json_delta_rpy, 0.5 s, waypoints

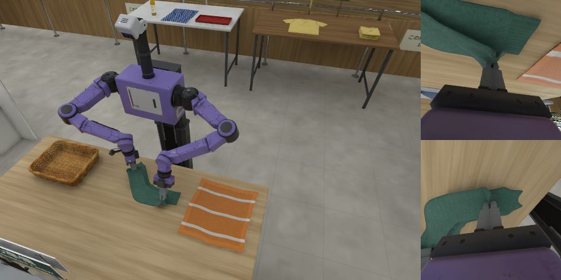R 354 -2 857, 1 0 -100, -80 -60 -1, 3. L 472 249 859, 42 3 -90, -8 100 0, 3. Base. Camera 1100 763 2010, -67 -26 -70, -36 93 -1

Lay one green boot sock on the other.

{"right": {"position": {"x": -39.1, "y": 0.0, "z": -41.4}, "rotation": {"roll": 0.0, "pitch": 0.5, "yaw": 2.5}, "grip": 0.00}, "left": {"position": {"x": -52.7, "y": 9.0, "z": -39.0}, "rotation": {"roll": 0.1, "pitch": 0.0, "yaw": 2.3}, "grip": 0.00}}
